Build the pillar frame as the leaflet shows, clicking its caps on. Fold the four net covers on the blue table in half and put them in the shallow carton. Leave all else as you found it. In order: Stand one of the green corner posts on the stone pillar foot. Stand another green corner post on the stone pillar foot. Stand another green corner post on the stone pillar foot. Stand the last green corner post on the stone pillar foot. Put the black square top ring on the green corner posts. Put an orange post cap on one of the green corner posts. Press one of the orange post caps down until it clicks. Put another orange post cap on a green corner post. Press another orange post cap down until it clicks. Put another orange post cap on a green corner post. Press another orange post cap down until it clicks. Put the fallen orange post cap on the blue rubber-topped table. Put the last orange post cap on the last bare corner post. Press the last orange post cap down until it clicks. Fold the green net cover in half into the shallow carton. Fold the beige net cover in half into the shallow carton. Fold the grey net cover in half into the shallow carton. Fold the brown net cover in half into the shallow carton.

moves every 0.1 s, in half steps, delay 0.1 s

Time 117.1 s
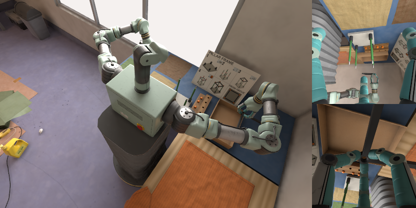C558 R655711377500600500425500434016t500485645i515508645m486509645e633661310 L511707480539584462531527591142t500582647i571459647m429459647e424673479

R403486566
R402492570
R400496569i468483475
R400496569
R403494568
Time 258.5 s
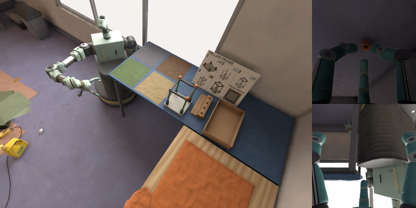C558 R389780462535579551451469582142t500418647i571541647m429541647e315751473 L528960559528595488492515599030t500523646i520489647m480489647e472851590

hold
hold
L501502503502500505500
L501506503503498511500
L503508504506498514500
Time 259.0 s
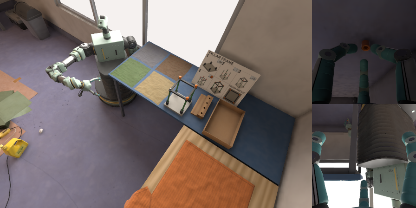C558 R390780462535579551451469581142t500418647i571541647m429541647e315751473 L528961559527596488492514599030t500523646i520489647m480489647e473851590

L500510504505498516500
L500508504505498512500
L498508504
L500508500
L500510500
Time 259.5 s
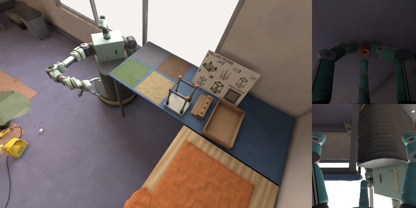C558 R390780462535579551451469581142t500418647i571541647m429541647e315751473 L528963560519598492489511599030t500523646i520489647m480489647e480849586

L500512500
L500510500
hold
hold
hold
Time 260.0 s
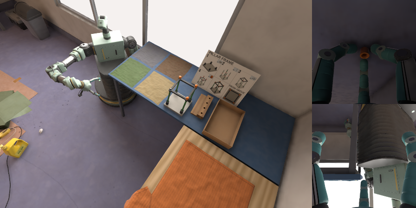C558 R390780462535579551451469582142t500418647i571541647m429541647e315751473 L528965560519598492489510599030t500523646i520489646m480489647e485847581

Lt500500501
hold
Li500500501
L500502500
L498504499t500501501
L500504500e538480466
Le534482470
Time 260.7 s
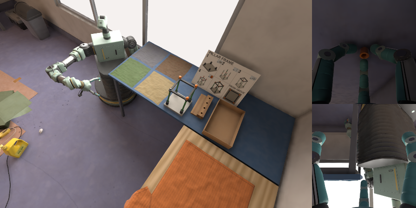C558 R390780462535579551451469581142t500418647i571541647m429541647e315751473 L528965560519598493489510599030t500522646i520488646m480489647e487846580

hold
hold
Lt500502502
hold
Lt500498501i497502501m504502500
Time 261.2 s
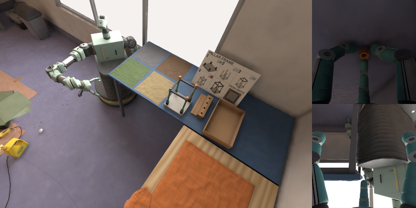C558 R390780462535579551451469581142t500418647i571541647m429541647e315751472 L528965560518598493489509599030t500522646i520488646m480489647e492843575

Lt500491501i491505501
Lm504503500
Lt500495500m504503500
Lt500493499i494505499m504503500
Lt500492499i493505499m504502500
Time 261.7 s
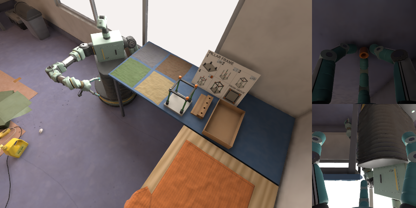C558 R389780462535579551451469582142t500418647i571541647m429541647e315751472 L528965560517598493489509599025t500521648i519488648m485492647e493843575

Lt500492499
Li494505499
hold
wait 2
Lt500494498i495504498m503502499
Lt500491496i491507496m507504496
